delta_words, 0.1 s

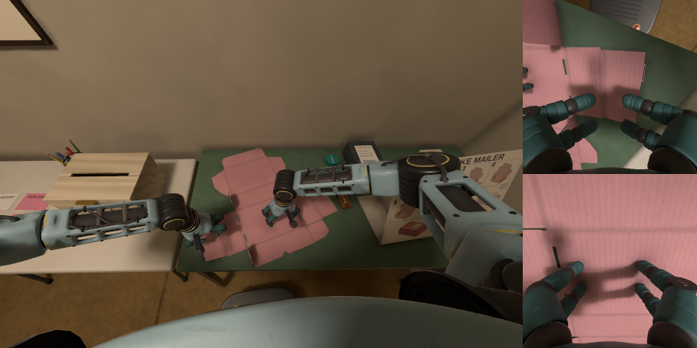R 69 688 289, 0 100 0, -93 0 -36, 70, tips 18 -42 129, 19 44 129, -19 44 129, -19 -42 129. L -168 646 208, 20 98 8, -91 22 -35, 28, tips 19 21 108, 19 -23 109, -19 -23 109, -19 21 108. Base. Head -8 55. Camera 703, 0 82 57, 100 0 0

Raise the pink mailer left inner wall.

R down 10 near 1 tipaway 0 open 2t500501500i500502500m500503500r500500500 L left 23 down 28 near 8 tipaway 3 tipright 8 open 2t500502501i500501500m500500500r500502501 B500500500 E500500
